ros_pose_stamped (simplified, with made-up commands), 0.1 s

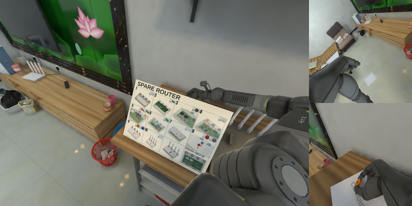R 415 -602 68, 48 45 -75, 69 -72 0, 7, tips 15 31 124, 15 62 125, 7 45 63, -10 43 56, -22 41 51. L 295 417 376, 0 0 -100, -98 -17 0, 96, tips 15 12 123, 21 -106 124, 4 -106 125, -13 -107 122, -28 -104 102. Base. Head -39 40. Camera 84 -55 585, 55 -48 -68, -63 -77 4
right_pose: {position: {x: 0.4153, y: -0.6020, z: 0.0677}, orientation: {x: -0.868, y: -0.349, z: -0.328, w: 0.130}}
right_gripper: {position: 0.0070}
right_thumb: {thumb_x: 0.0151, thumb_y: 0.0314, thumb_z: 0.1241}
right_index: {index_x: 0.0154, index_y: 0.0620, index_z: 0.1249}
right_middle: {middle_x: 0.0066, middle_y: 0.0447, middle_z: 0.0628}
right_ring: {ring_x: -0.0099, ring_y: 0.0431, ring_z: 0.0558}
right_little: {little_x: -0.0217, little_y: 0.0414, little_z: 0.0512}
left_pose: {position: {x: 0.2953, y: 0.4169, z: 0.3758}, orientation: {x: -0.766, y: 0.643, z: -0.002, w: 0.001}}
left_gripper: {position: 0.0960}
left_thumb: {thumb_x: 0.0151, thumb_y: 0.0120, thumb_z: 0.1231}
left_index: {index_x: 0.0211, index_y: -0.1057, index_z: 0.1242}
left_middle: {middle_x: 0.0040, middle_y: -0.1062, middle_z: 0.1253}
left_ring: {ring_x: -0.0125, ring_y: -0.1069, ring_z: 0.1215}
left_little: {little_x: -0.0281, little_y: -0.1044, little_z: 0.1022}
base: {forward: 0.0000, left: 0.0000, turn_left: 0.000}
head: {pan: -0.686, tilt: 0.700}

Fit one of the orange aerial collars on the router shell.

right_pose: {position: {x: 0.4149, y: -0.6018, z: 0.0672}, orientation: {x: -0.868, y: -0.350, z: -0.328, w: 0.130}}
right_gripper: {position: 0.0000}
right_thumb: {thumb_x: 0.0161, thumb_y: 0.0412, thumb_z: 0.1209}
right_index: {index_x: 0.0171, index_y: 0.0541, index_z: 0.1228}
right_middle: {middle_x: 0.0066, middle_y: 0.0448, middle_z: 0.0628}
right_ring: {ring_x: -0.0100, ring_y: 0.0433, ring_z: 0.0556}
right_little: {little_x: -0.0210, little_y: 0.0410, little_z: 0.0511}
left_pose: {position: {x: 0.2954, y: 0.4170, z: 0.3758}, orientation: {x: -0.766, y: 0.643, z: -0.002, w: 0.000}}
